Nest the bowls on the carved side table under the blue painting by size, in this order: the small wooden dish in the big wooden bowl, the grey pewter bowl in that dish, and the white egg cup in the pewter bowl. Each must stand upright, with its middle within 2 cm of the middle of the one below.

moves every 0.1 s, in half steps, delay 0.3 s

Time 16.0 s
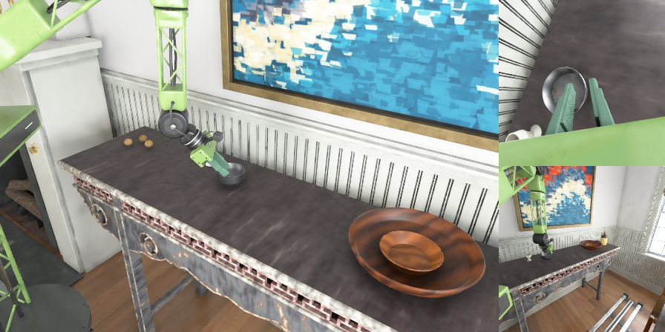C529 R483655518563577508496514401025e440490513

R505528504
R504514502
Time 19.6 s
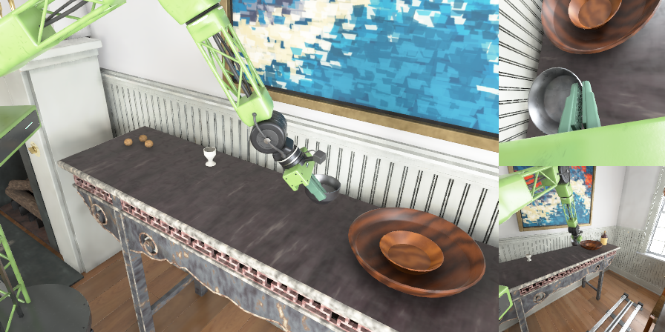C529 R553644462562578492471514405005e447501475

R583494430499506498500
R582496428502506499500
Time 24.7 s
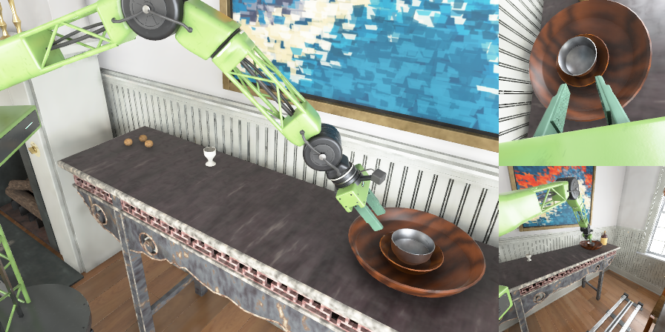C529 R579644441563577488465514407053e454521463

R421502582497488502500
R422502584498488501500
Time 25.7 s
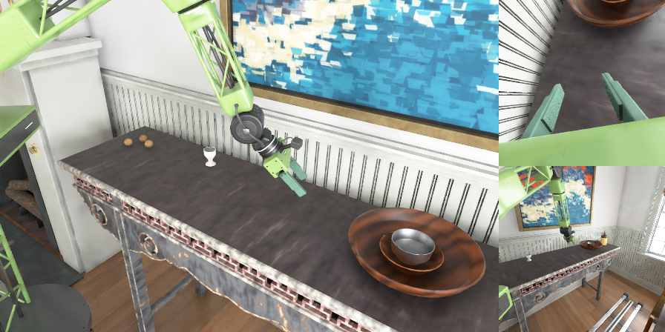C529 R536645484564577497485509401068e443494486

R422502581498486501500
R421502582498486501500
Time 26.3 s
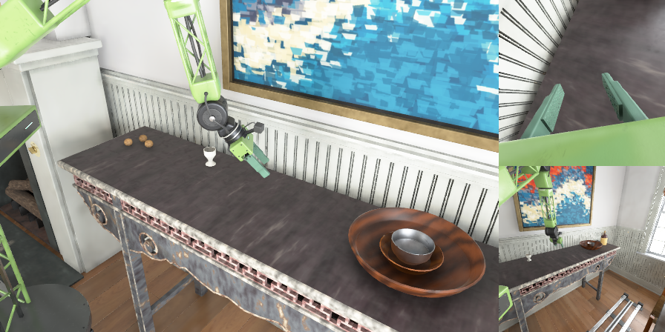C529 R511645510563577505500506400068e438486503

R421504582496484501500
R421504582497482502500
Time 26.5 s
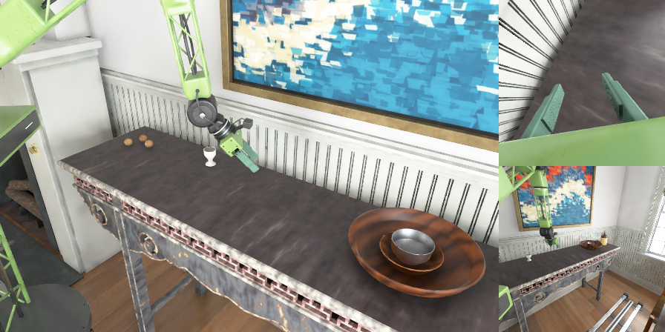C529 R502646519563577508506505400068e437484509

R421502582498482501500
R421502582498482501500
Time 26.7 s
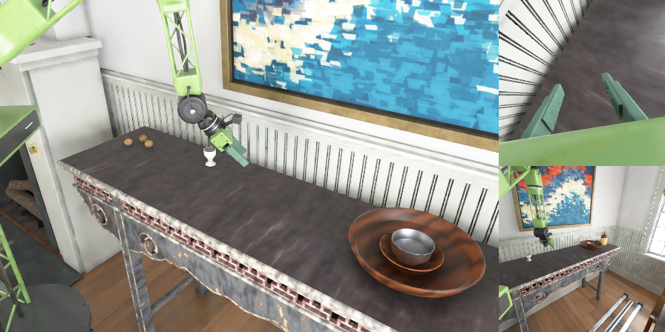C529 R494646528563577511512504401068e435483516

R422504584497482500500
R422502584497480500500
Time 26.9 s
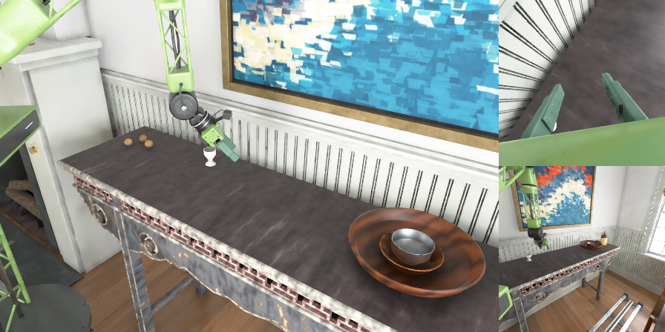C529 R485646537561578514519503402068e433482523

R426502579498482501500
R440502561498486501500
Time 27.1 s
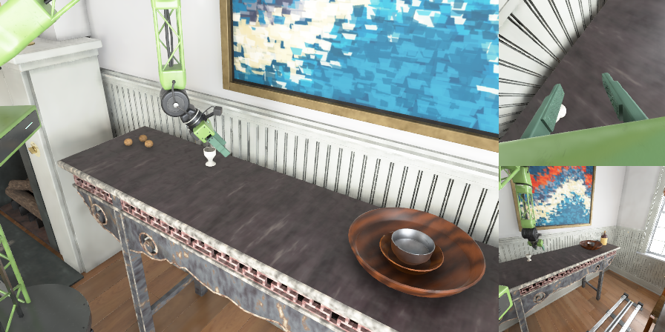C529 R477646546560578517525502403068e431482531

R460502540500490500500
R480502521500494500500
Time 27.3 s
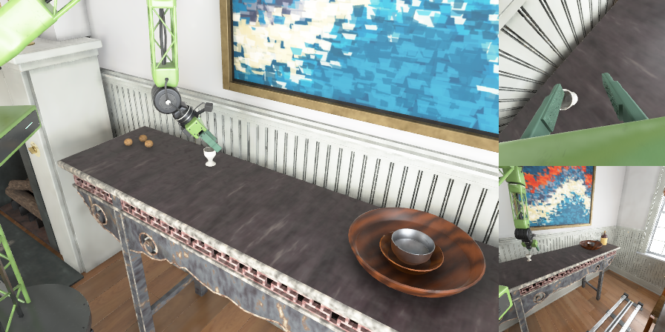C529 R468646555559578520532500405068e428482539

hold
hold
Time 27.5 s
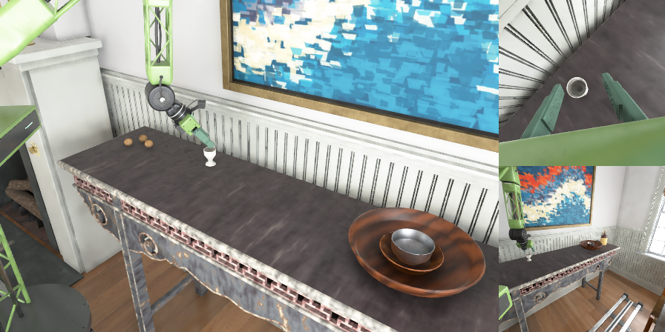C529 R462647561558578523536500407068e426481545

hold
hold
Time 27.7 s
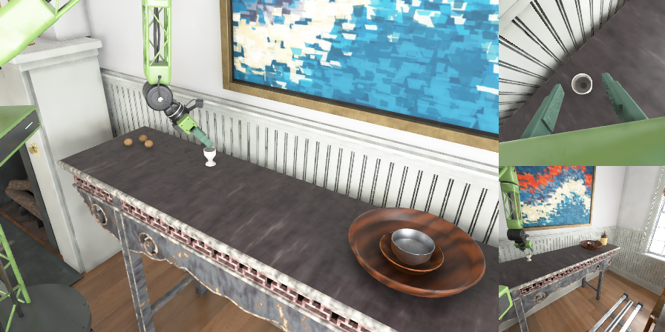C529 R461647562558578524538500407068e425482547

hold
hold
R499500498
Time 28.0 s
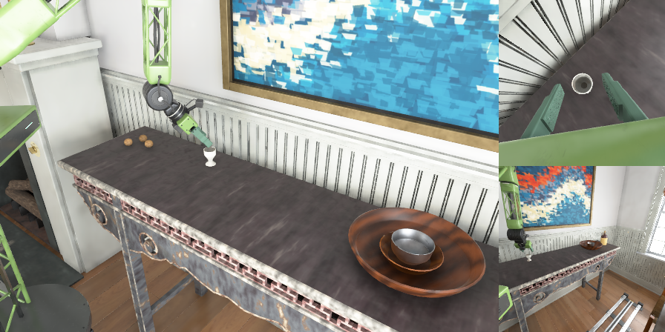C529 R461647562558578524538500407068e425482548

hold
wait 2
R506518505
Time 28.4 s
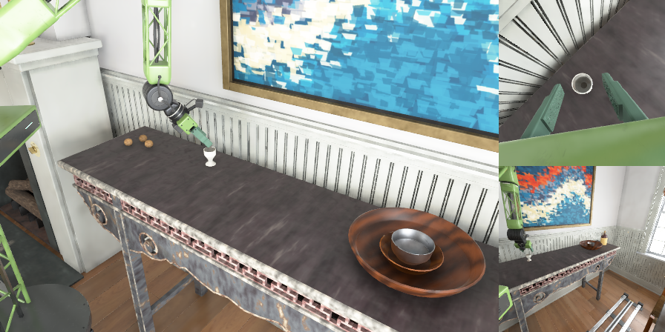C529 R461647562558578524538500407068e425482547

R514538510500498500500
R515550511
R513548508
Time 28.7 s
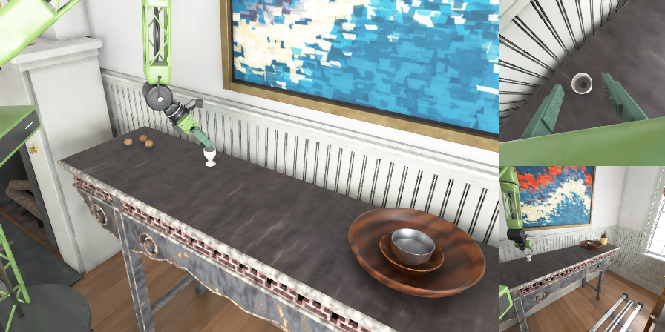C529 R461647562558578524538500407068e425482547

R509544506
R508538504
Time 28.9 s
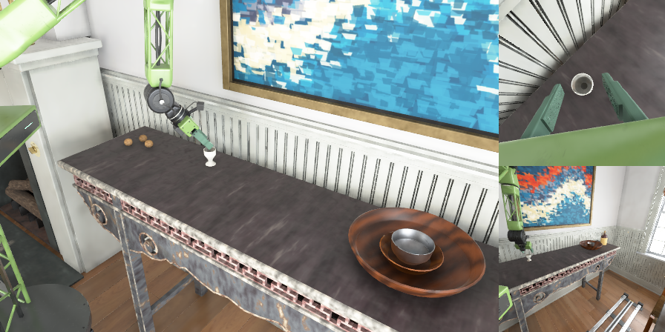C529 R462651563557578524538500408068e427485549

R504522502
hold
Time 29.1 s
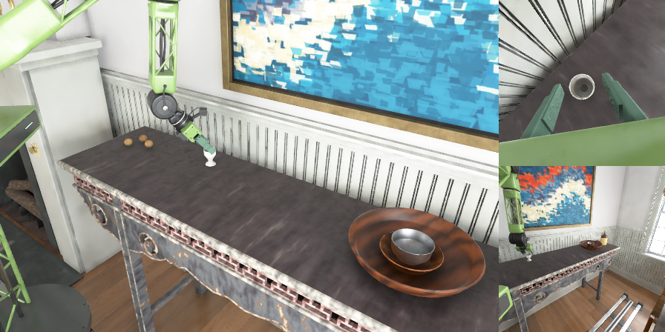C529 R463654564557578524539500408068e430491550

hold
hold
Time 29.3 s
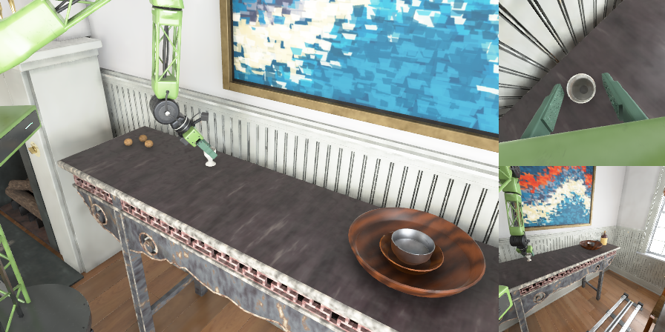C529 R464660564557578524539500408068e433495551

R500500500500500500460
R500500500500500500460
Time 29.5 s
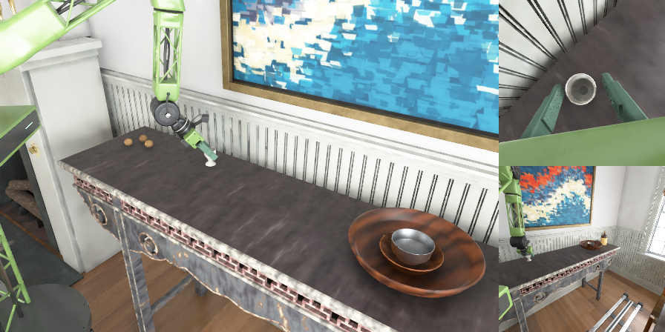C529 R464661565558578524539500408068e433496551

R500500500500500500460
R500500500500500500460
R500500500500500500460
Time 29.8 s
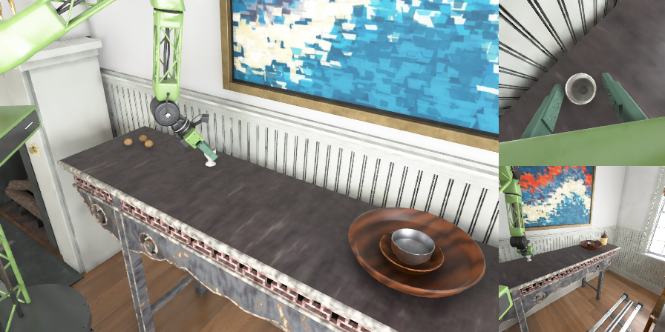C529 R464661565558578524539500408065e433496552

R500500500500500500490
R500500500500500500490
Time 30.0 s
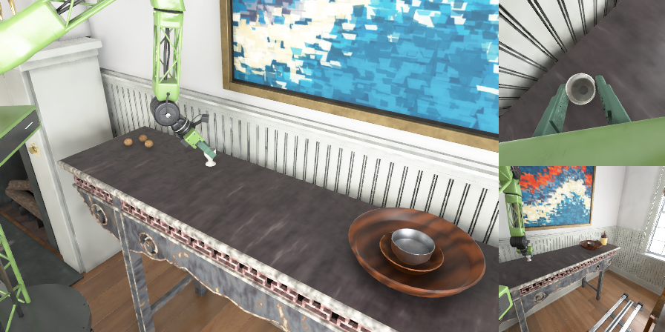C529 R464661565558578524539500408041e433496552

R500500500500500500490
R502490499500500500490
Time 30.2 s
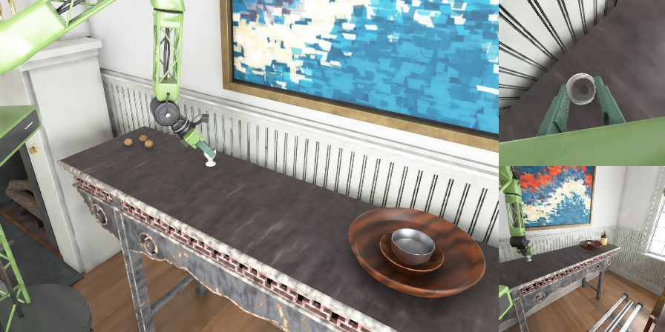C529 R464661565558578524539500408039e433496552

R502468496500500500490
R509442489500502500500
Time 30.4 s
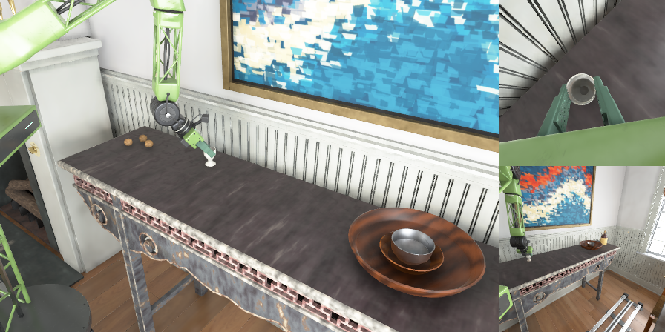C529 R464661565558578524539500408039e433496552

R523420477500506500500
R544428457500510500500
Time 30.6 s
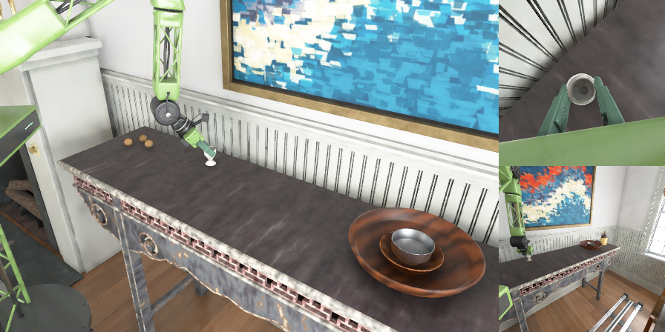C529 R465660564557578524539500408039e433495551

R564454438500512500500
R578480426500514500500
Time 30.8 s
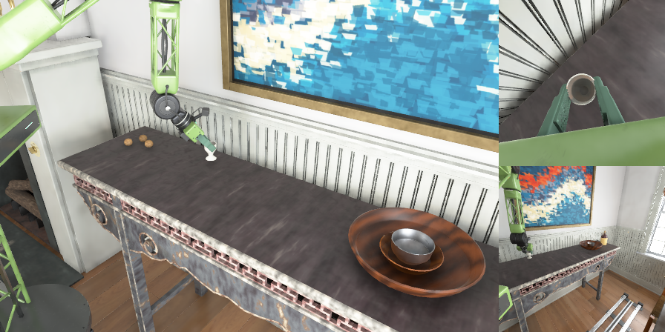C529 R466653563558578523538500407039e430489549

R584490422500514500500
R582494421500514500500
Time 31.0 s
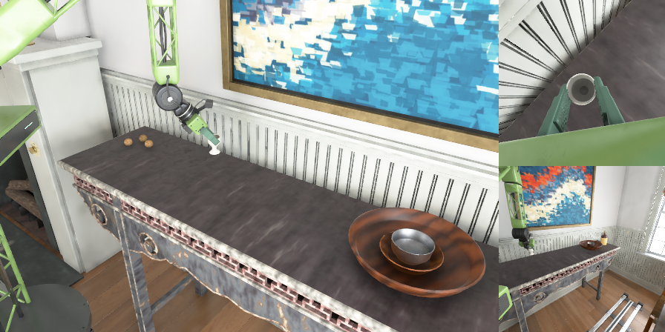C529 R471645558559578521534500406039e426481543

R582496421500514500500
R580496422499514498500
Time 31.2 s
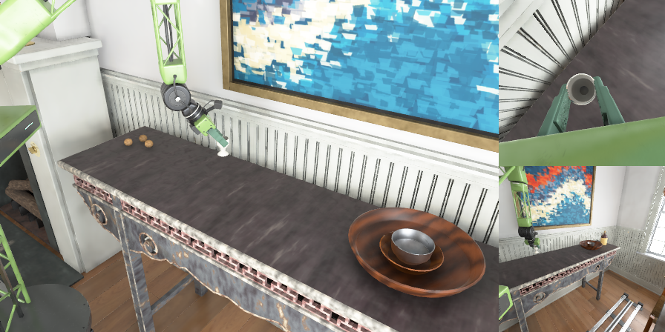C529 R480644550559578518529500404039e428480536

R580496422499514498500
R580496422500512500500
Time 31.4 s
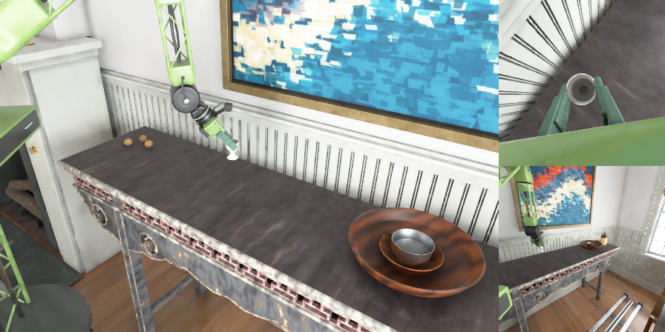C529 R489643541560579515524500403039e430480528

R582496421500512500500
R580494422499512498500
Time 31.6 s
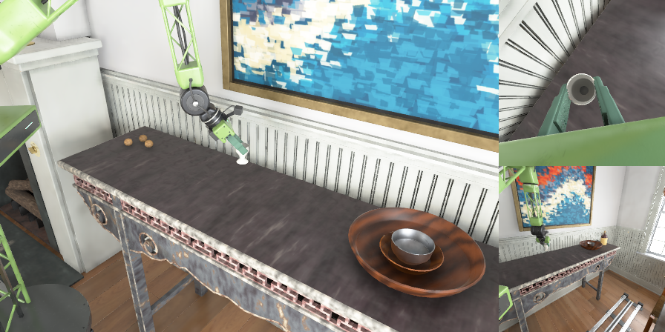C529 R497643533561578512519500402039e432481522

R580496422499512498500
R580496422500512500500
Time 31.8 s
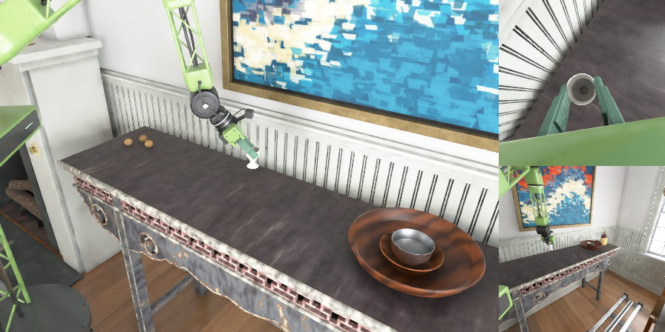C529 R506642525561578509515500401039e434482516

R580496422500510500500
R580496422500510500500
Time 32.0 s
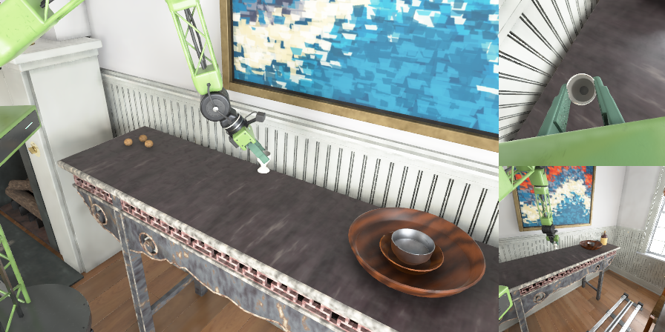C529 R515642516562578506511500401039e436483510

R580496422499510498500
R580494422500510497500
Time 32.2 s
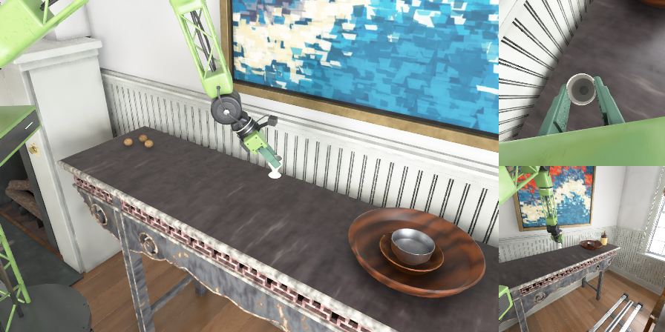C529 R524642508562578504506500400039e438485504

R581494424500510497500
R580496422500508500500
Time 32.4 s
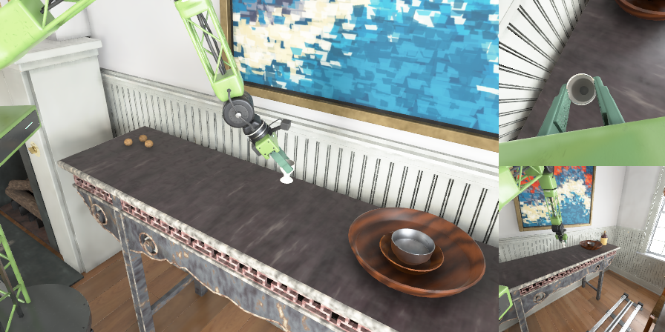C529 R532641500562579502503500400039e440488499

R578496423500508500500
R580494422500508500500
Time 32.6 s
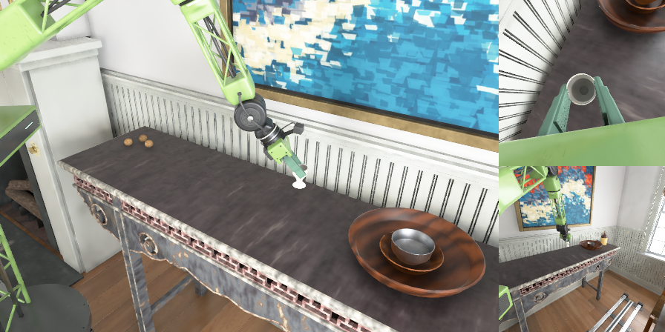C529 R541641491562578500499500400039e442491494

R580496422499508498500
R580496422499508498500
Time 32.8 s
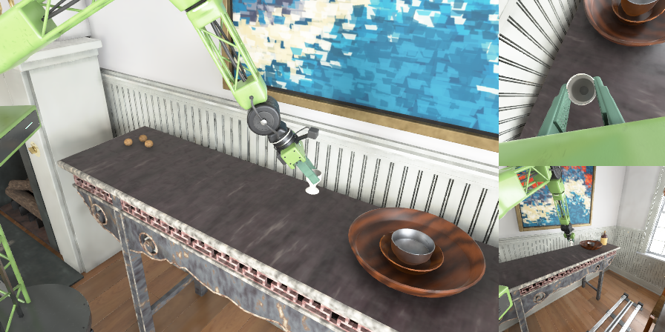C529 R550640483562578498496500400039e444495489

R578496423499508498500
R581494424500506500500
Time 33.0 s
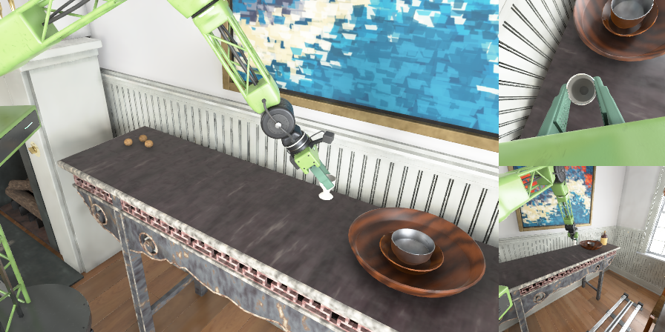C529 R556640477562579496494500400039e446499484

R580498422500506500500
R580496422500506497500
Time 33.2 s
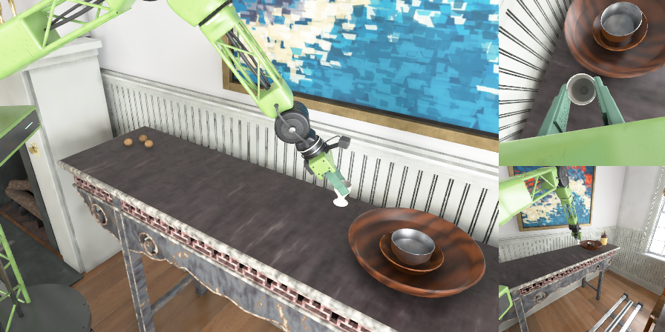C529 R567640467562578494490500400039e449504480

R580496422500508497500
R579496425499508498500
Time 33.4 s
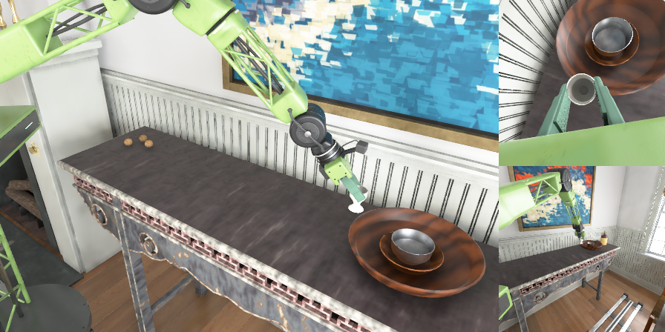C529 R576639459561579493488500401039e451510475

R578498426499506498500
R567502436499504498500
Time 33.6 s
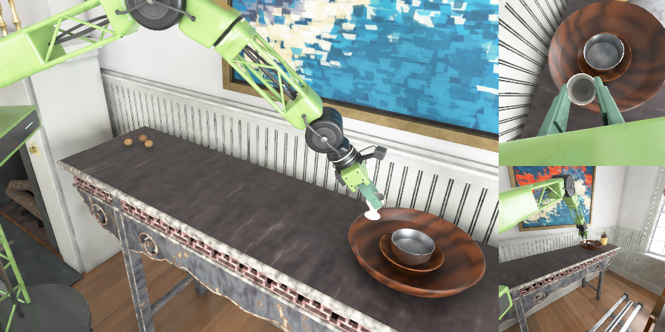C529 R584639450561578491486500401039e453518471

R548510454
R527510476499502498500
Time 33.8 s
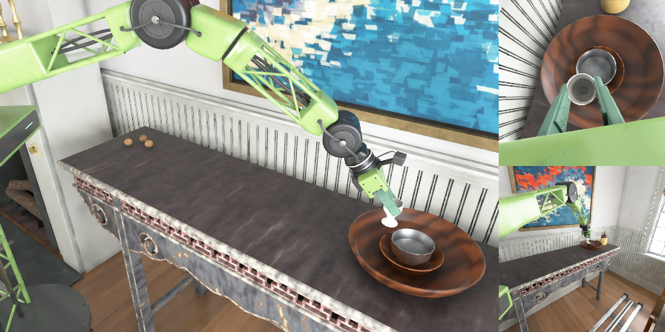C529 R591638444561579490483500401039e456527467

R510504490
hold
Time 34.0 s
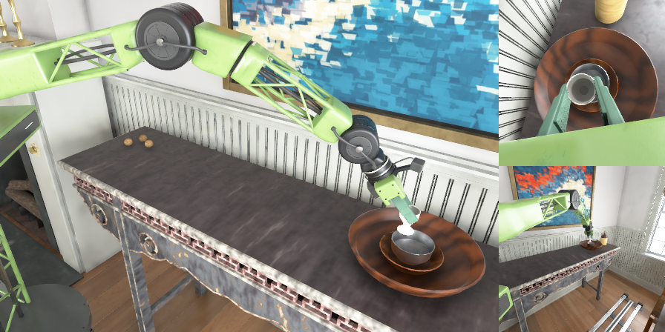C529 R600639436561579489482500402039e458536463

R500500500
hold
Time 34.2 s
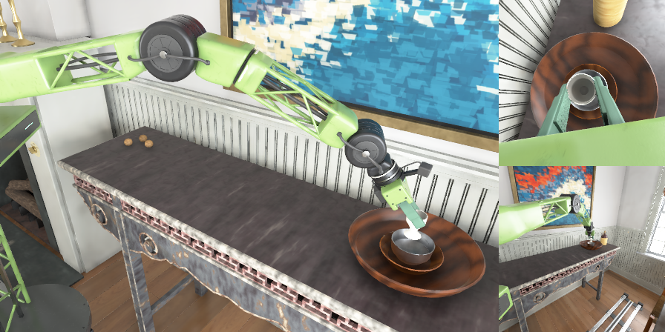C529 R602640434561578488481500402039e460542462

R502510499
R503528500
R504550499
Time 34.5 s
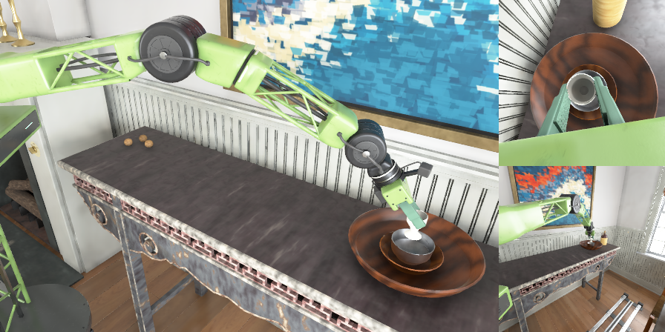C529 R602640434561578488481500402039e460543462

R504566499
R503566498
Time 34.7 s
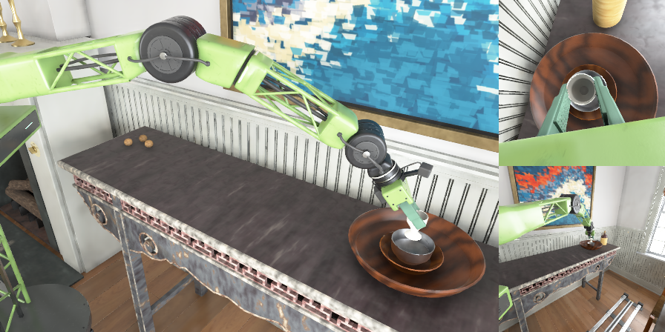C529 R602640434561578488481500402039e460544461

R504548499
R500524500
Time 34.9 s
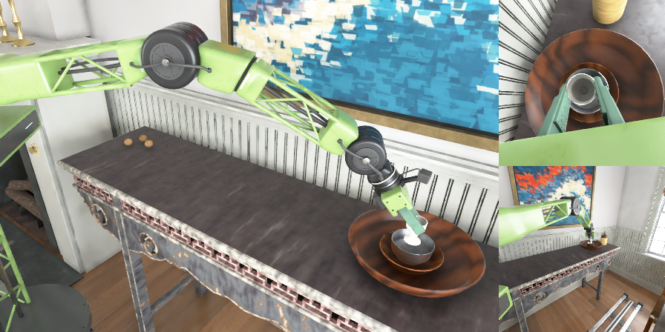C529 R603645434561578488481500402039e461548461

hold
hold
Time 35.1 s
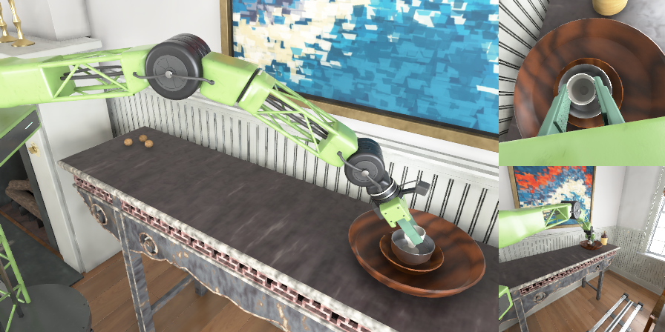C529 R603653433561578488481500402039e462554461

R500502500
hold
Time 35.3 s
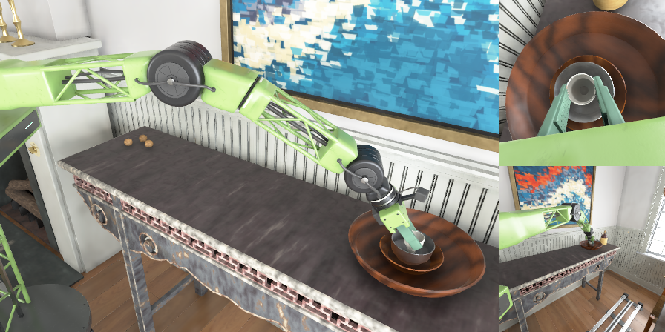C529 R603656433561578488481500402039e462556461

R500502500500500500516
hold
hold
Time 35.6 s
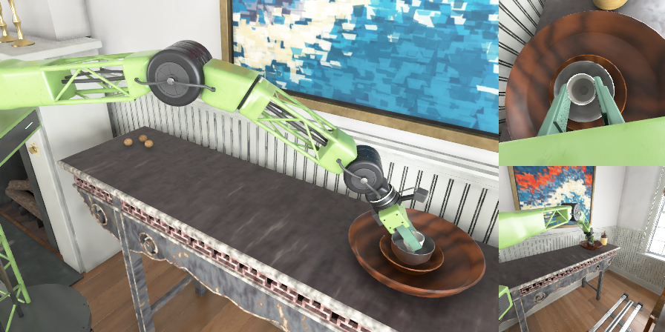C529 R603656433561578488481500402039e462556461

hold
R498490501
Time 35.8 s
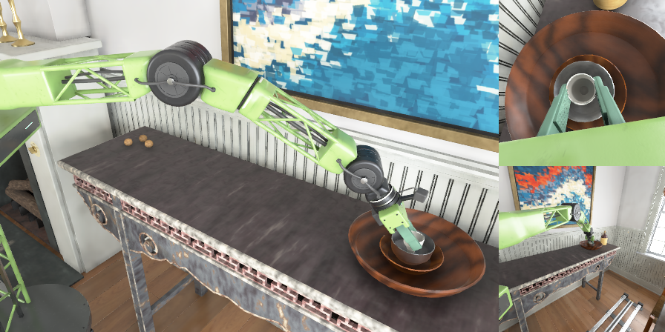C529 R603656433561578488481500402043e462556461

R496474501
R490452502
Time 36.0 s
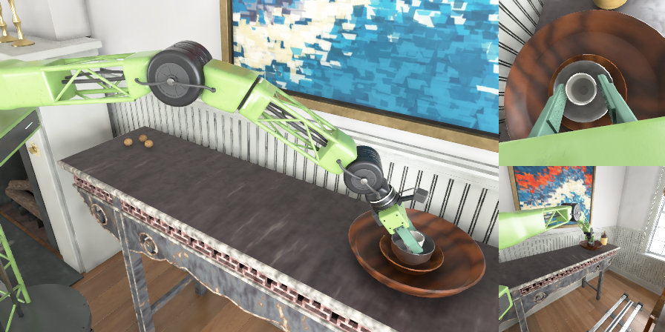C529 R603656433561578488481500402055e462556461

R481438504
R467428506
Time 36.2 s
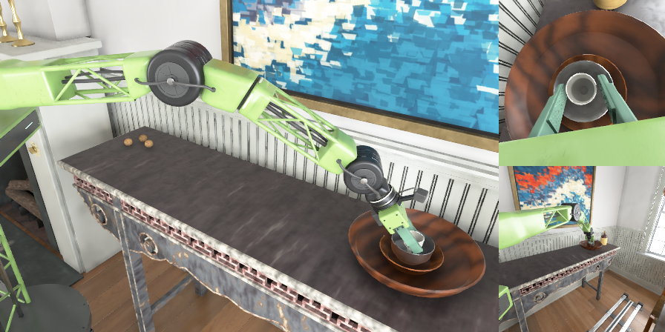C529 R603656433561578488481500402055e462555461

R454420508
R446418511
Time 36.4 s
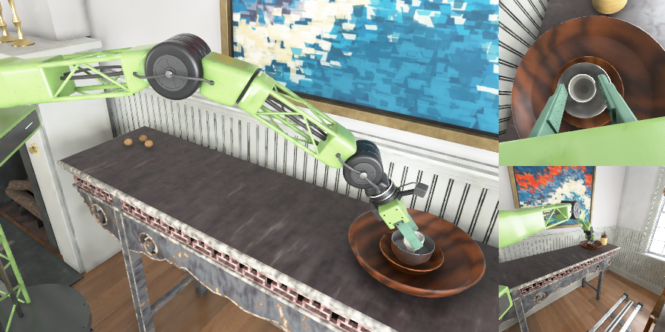C529 R602651434562578488481500402055e461550461

R445420512
R454434510501500502500
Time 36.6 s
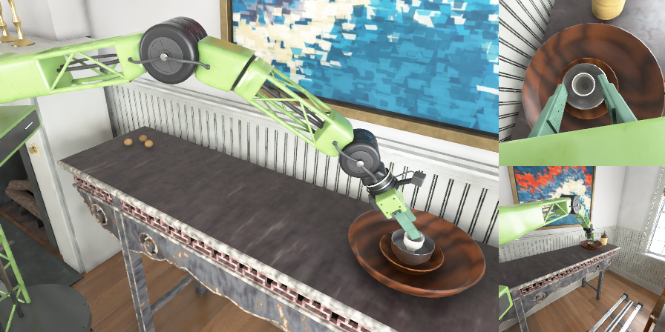C529 R599644434562578488481500402055e459541462

R464450508
R481474504
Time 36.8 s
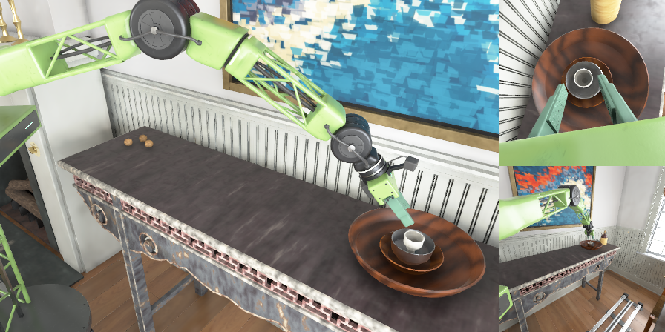C529 R593635435562578488481500402055e456528462

R491490501
hold
